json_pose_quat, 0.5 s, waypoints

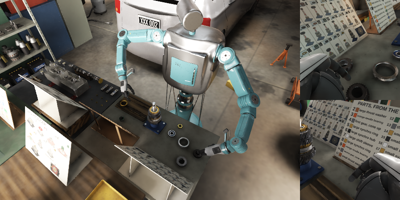R 404 -275 135, -12 49 -87, 97 24 0, 40, tips 15 9 124, 15 85 126, 6 43 74. L 482 346 69, -26 -43 -86, -86 52 0, 45, tips 15 -6 125, 15 -88 126, 6 -43 74. Base. Camera 1075 396 1105, -54 -40 -74, -56 83 -4
{"right": {"position": [0.404, -0.275, 0.135], "rotation": [0.203, -0.595, -0.761, -0.161], "gripper": 0.040, "thumb": [0.015, 0.009, 0.124], "index": [0.015, 0.085, 0.126], "middle": [0.006, 0.043, 0.074]}, "left": {"position": [0.482, 0.346, 0.069], "rotation": [0.226, 0.473, -0.841, 0.130], "gripper": 0.045, "thumb": [0.015, -0.006, 0.125], "index": [0.015, -0.088, 0.126], "middle": [0.006, -0.043, 0.074]}, "base": [0.000, 0.000, 0.000]}

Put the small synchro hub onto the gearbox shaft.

{"right": {"position": [0.402, -0.279, 0.131], "rotation": [0.204, -0.597, -0.760, -0.159]}, "left": {"position": [0.498, 0.323, 0.025], "rotation": [0.225, 0.474, -0.842, 0.124], "gripper": 0.046, "thumb": [0.015, -0.005, 0.125], "index": [0.015, -0.089, 0.125], "middle": [0.006, -0.043, 0.075]}}
